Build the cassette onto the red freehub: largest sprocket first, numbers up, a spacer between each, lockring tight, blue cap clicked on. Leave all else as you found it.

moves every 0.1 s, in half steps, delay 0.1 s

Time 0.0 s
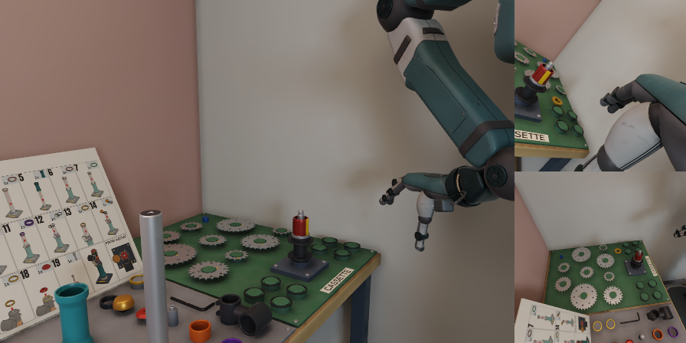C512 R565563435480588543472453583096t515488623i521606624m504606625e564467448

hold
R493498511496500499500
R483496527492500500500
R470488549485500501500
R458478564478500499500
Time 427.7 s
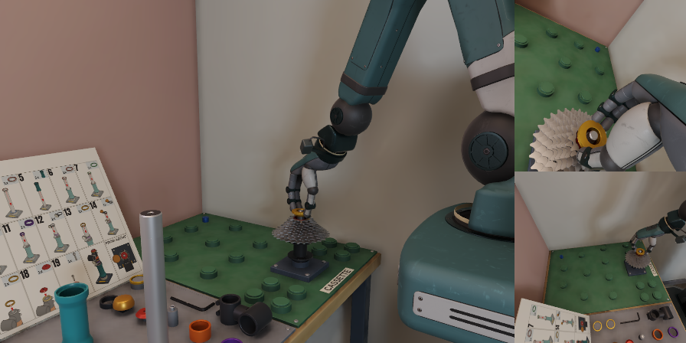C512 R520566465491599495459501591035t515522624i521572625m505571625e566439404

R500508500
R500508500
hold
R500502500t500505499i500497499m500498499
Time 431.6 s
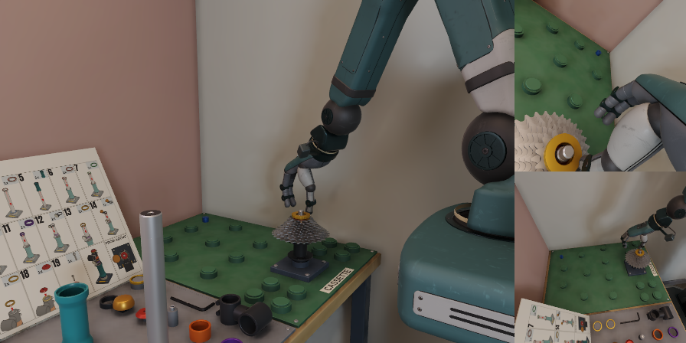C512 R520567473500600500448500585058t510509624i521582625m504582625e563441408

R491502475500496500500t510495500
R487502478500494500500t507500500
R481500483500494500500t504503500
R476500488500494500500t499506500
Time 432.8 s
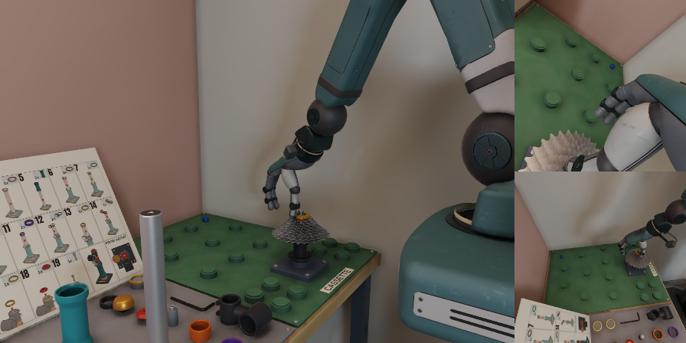C512 R510567472500600500442500581057t523510624i521582625m504582625e560442410

R510504529500506500500t487507500
R517502522500506500500t490501500
R524500514502506500500t499496500
R529500507502506500500t504493500
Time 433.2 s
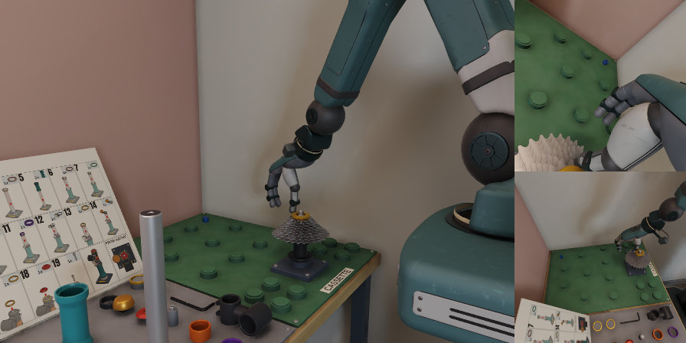C512 R513567477500600500446500584048t510519624i521582625m504582625e560443412

R531500499500506500500
R529500490500504500500t504492500
R524500483t503490500
R518500477t504488500
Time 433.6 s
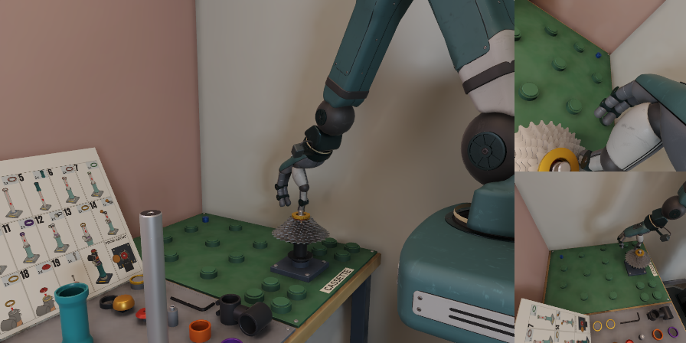C512 R518567477500600501449499586047t512520624i521582625m504582625e562442411

R512500474t505487500
R507502471t507487501
R500504471498498500500t508489501
R493504478500496500500t509493501
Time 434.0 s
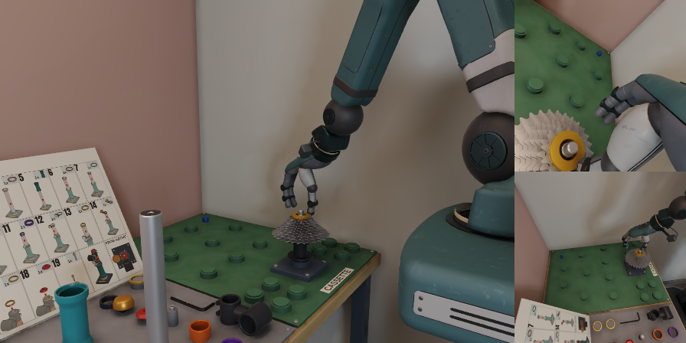C512 R520567472500600500448500586059t512508624i521582625m504582625e564440408

R493504486500496500500t507498500
Rt504502500
Rt501504500
Rt498506500
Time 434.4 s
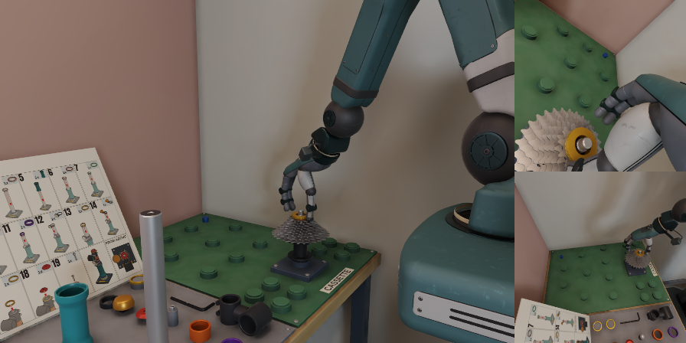C512 R519567469500600500446500584062t520505624i521582625m504582625e563440407

Rt497507500
R491500496500498500500t496508500
R482500490500494500500t497508500
R476500490500494500500t498509500
R472498496500494500500t500510501
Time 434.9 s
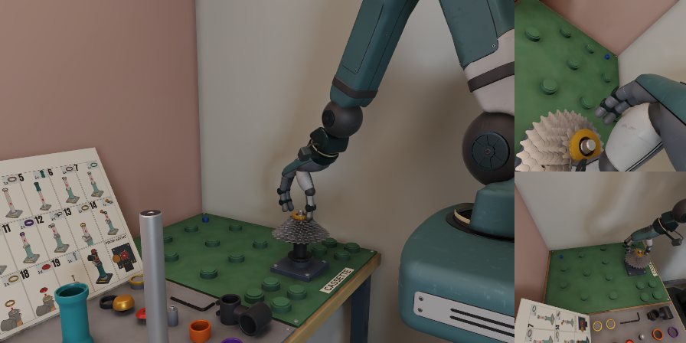C512 R517567468500600500444500583060t514507624i521582625m504582625e563440407

R472500504t501511501
R473500512502496500500
R475500519t501514500
R481502522t498515499
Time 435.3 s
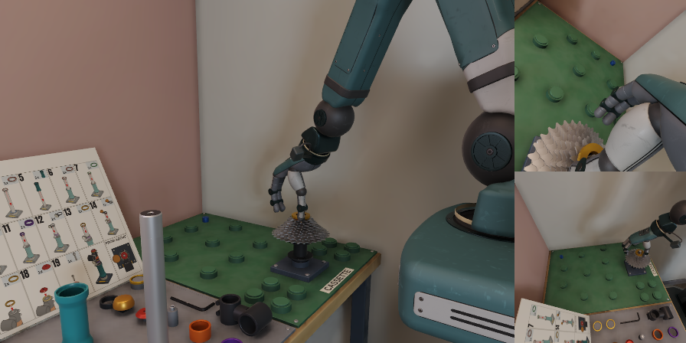C512 R512567468500600500441500581060t518507625i521582625m504582625e561441408

R486504525t495514499
R494504527500502500500t492509499
R501502529500504500500t491505499
R510502527502506500500t494499499
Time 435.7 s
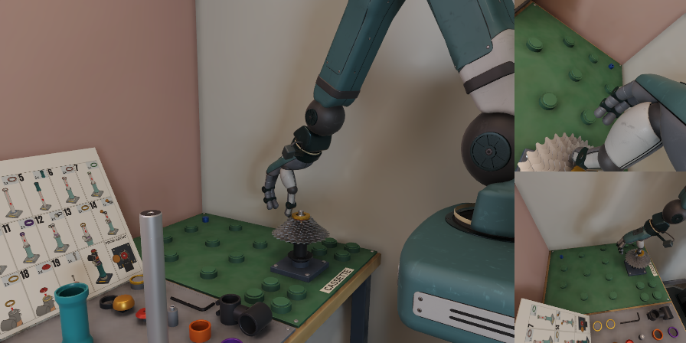C512 R510567474500600499443501582046t516521624i521582625m504582625e559443411

R518500521502506500500t500493500
R525500516500508500500t502491500
R529500507500508500500t502492501
R531500497500506500500
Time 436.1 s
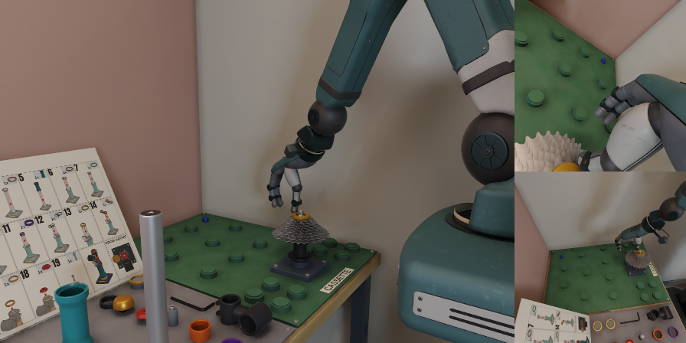C512 R514567478500600500447500585050t515517624i521582625m504582625e560443412

R529502488t499492501
R525502481500502500500t500489500
R518502475t502487500
R513502472t504486500
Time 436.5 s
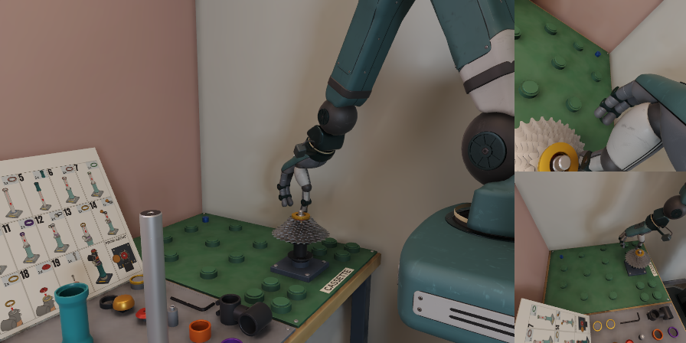C512 R519567476499600500449499586049t511518624i521582625m504582625e563441410

R506502473500498500500t506487501
R498504473500496500500t508491501
R491504477500494500500t508495501
R484502480500494500500t506500500
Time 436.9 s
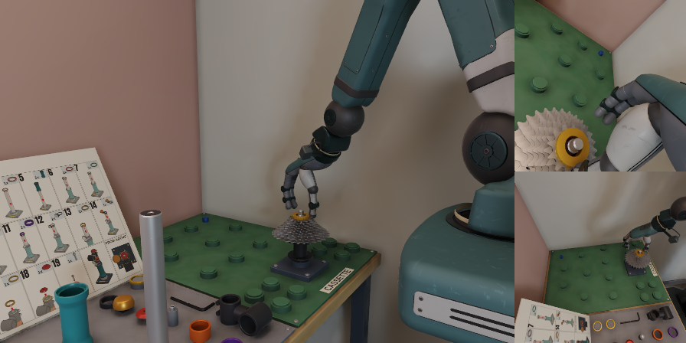C512 R520567470500600500447500585063t515504624i521582625m504582625e563441408

R479500485500494500500t503503500
R478500489500494500500t499507500
R485500492t497507500
R493500496500498500500t496508500
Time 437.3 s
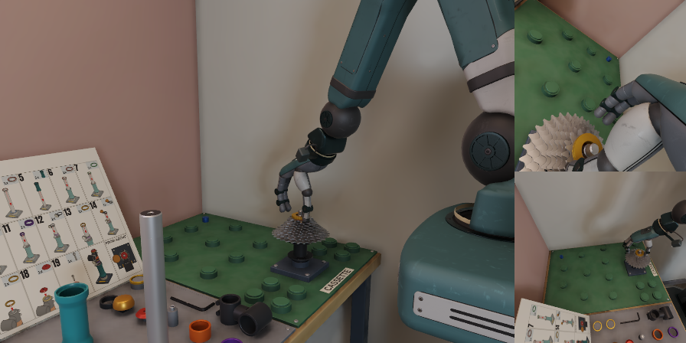C512 R516568468500600500443500582061t518506624i521582625m504582625e562441407

Rt497508500
Rt498508500
R497500503t498509500
R488498506500498500500
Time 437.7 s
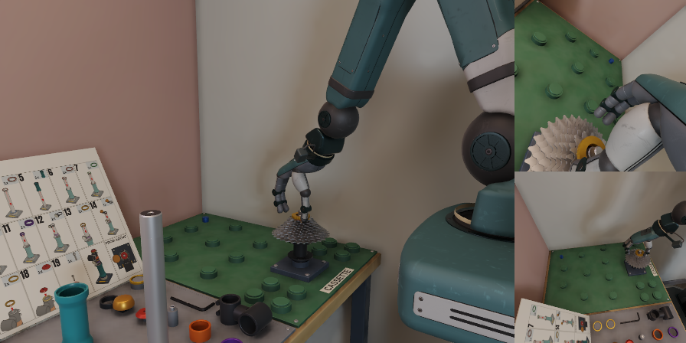C512 R516568467500600500443500582059t515508624i521582625m504582625e562441407

R480498508500496500500t499510500
R476498513t499511499
R478500517t498513499
R481500520t496514499
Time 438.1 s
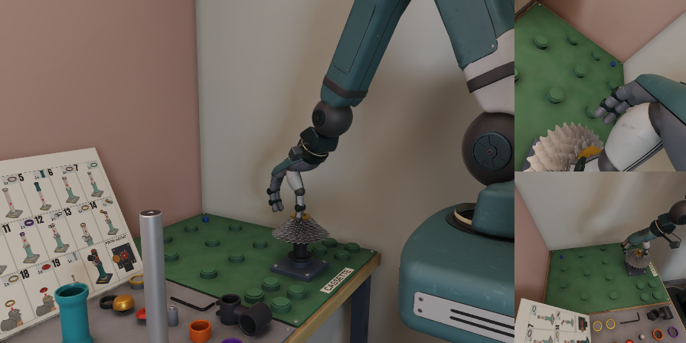C512 R512567469500600500442500581058t519509624i521582625m504582625e561441408

R486502524
R494502527502500500500t492510499
R500502529502502500500t491506499
R508502527500504500500t492501500
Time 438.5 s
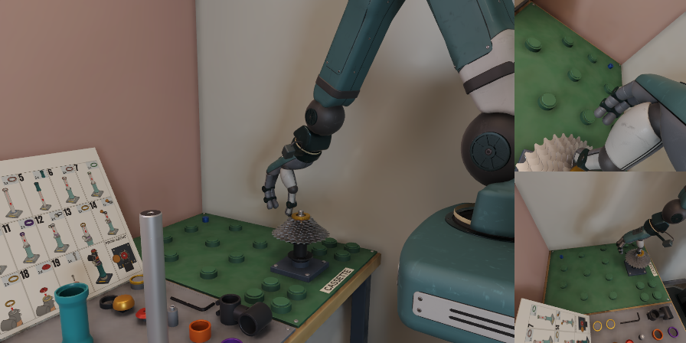C512 R510567474500600500443500582046t514521623i521582625m504582625e559443411

R515500524500506500500t500494501
R523500518500508500500t503492501
R528500511500506500500t503493500
R531500501502506500500t502495500
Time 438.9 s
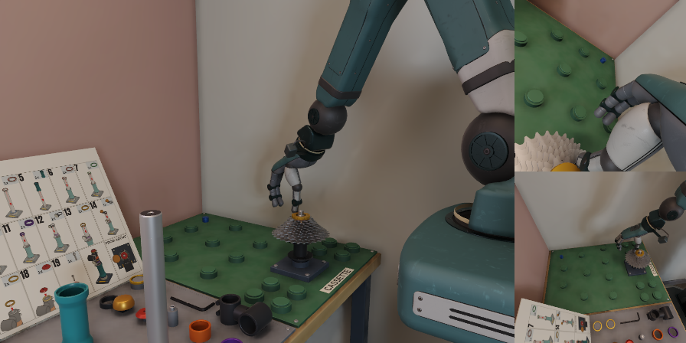C512 R514567478500600500447500585050t515517624i521582625m504582625e560443412

R528500492t500493500
R524502485500502500500
R521502480t500489501
R516502475t502487501
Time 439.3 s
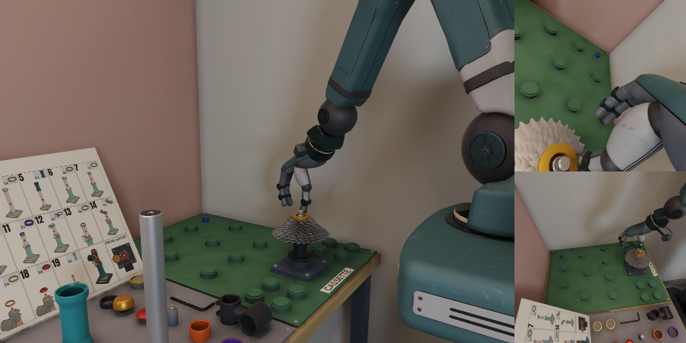C512 R519567476500600501449499586049t512518624i521582625m504582625e563442410

R510502474t504487501
R504504474498498500500t506490500
R497504477500496500500t506493500
R490502479500496500500t506496500
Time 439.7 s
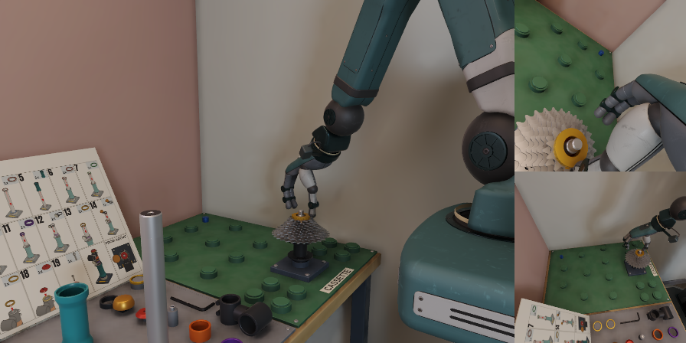C512 R520567471500600500447500585062t514505624i521582625m504582625e563441408

R484500480500494500500t505500500
R479500485500494500500t503503500
R478500489500494500500t499506500
R485500494t497506500
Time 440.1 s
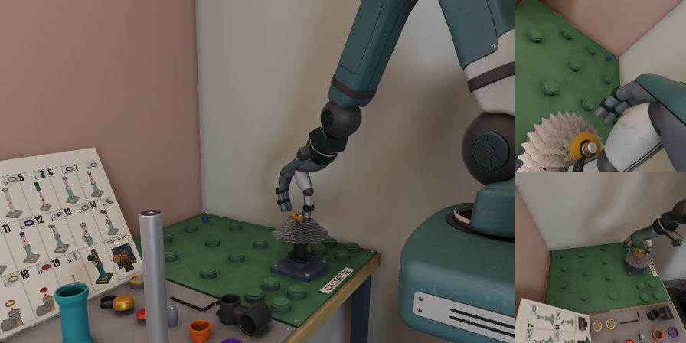C512 R516567468500600500444500583061t518506624i521582625m504582625e563440407

Rt497506500
Rt497507500
hold
R496500499t498508500
R487502495500496500500t498508500
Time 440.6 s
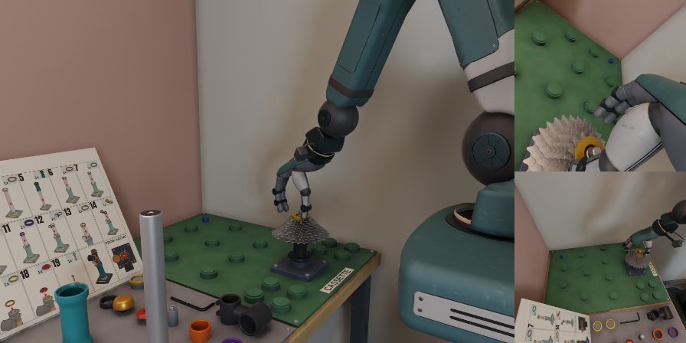C512 R516567467500600500443500582059t515508624i521582625m504582625e562440407

R476502490500492500500t499508500
R468502495502492500500t500509500
R469502503
R483502510t500504500
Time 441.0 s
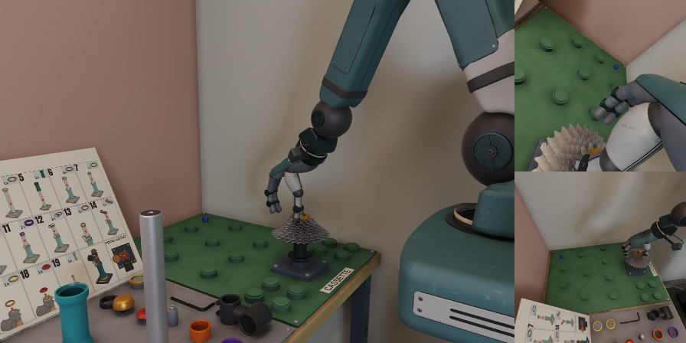C512 R510568466500600500439500580051t514516624i521582625m504582625e560441407

R496500516500502500500
R507500514500504500500t501498500
R513500513500504500500t500497500
R511502515500504500500t498497500
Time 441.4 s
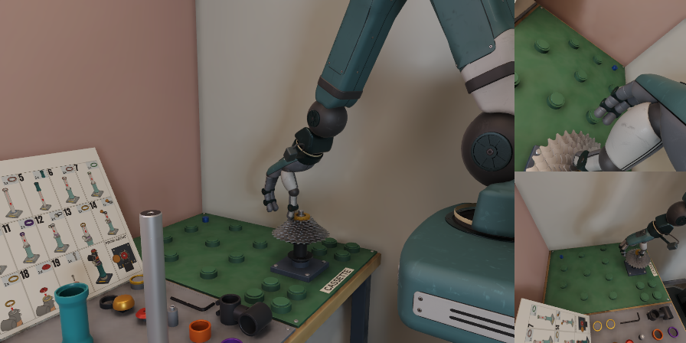C512 R511567469500600500441500581051t520516624i521582625m504582625e560442409

R507502516t494496500
R503502515t490497500
R501502515500500500500t488498500
R499502512
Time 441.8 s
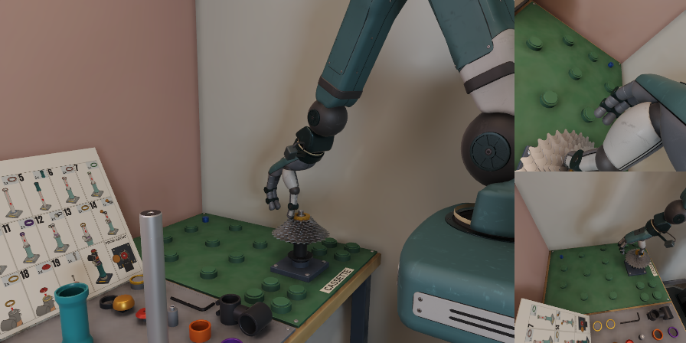C512 R511567472500600499443500582057t526510625i521582625m504582625e560442410

R499504512502500500500
R499504512t485503499
R499504512t483505499
R499504512t480507499
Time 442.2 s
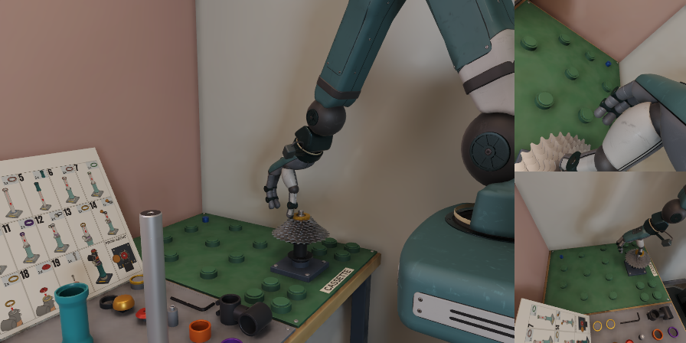C512 R511567474500600499444500583062t528505624i521582625m504582625e559443411

R501504513502498500500t478509499
R499502512502498500500t475511499
R500502510t472513499
R498502508502496499500t469515499
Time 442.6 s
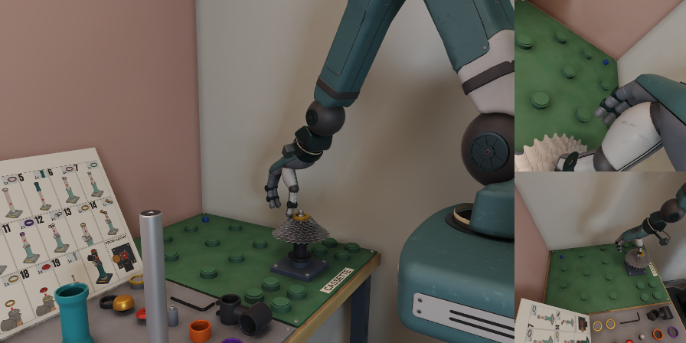C512 R511567476499600499446500584063t532504623i521582625m504582625e559443412

Rt468517498
Rt468517498
Rt478508496
Rt506496501
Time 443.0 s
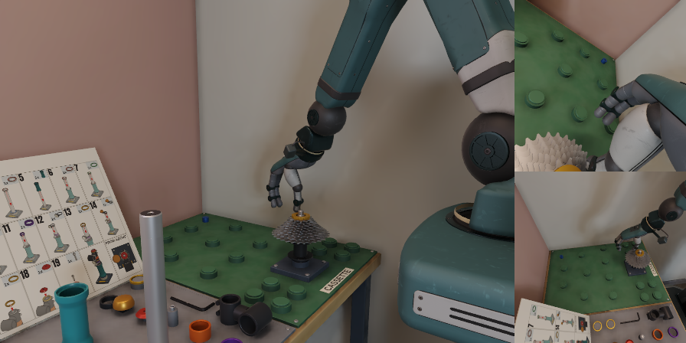C512 R512568477500600500445500584046t499521621i521582625m504582625e559443413

R495500495t514492503
R497500497500498500500t515491503
R495500495
R495502493t507494501
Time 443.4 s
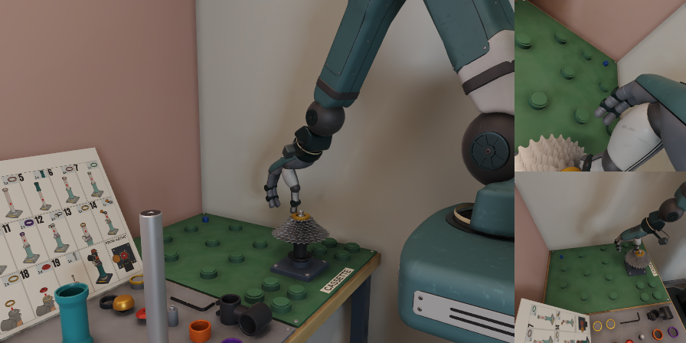C512 R511568476500600500444500583051t512516624i521582625m504582625e559443412

Rt506494500
Rt506493500
hold
R502502499t503493500
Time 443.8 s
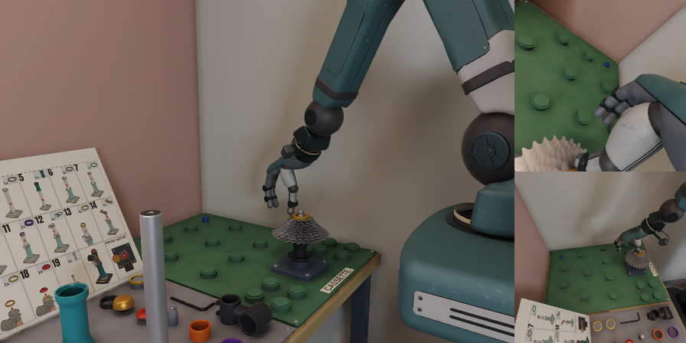C512 R510568476500600500444500583053t516514624i521582625m504582625e559443412

R514502503500504500500t502493500
R529500509500508500500t502492500
R536500506500508500500t499491500
R535502498500506500500t494490501
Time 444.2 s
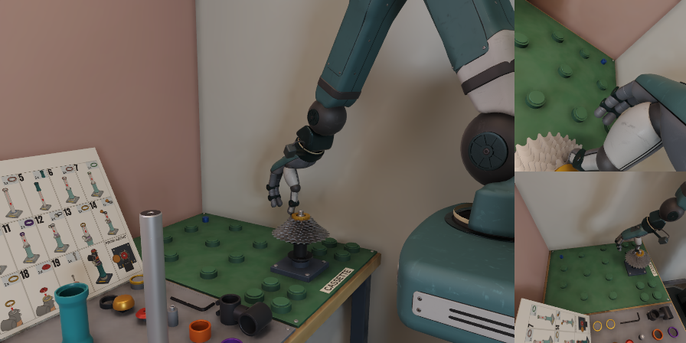C512 R514567477499600500447500585050t524517624i521582625m504582625e560443412

R531504489500504500500t492487501
R527506480t490485501
R522508474t488480501
R519508470t486475500
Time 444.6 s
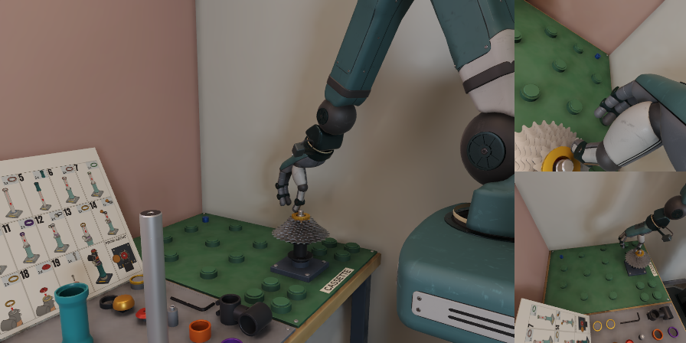C512 R518566476499600501449499586039t525527623i521582625m504582625e563441410

R514508466499496498500t483469500
R508510465499494498500t483466499
R497512470499494498500t490472498
R489512475500494500500t496482498
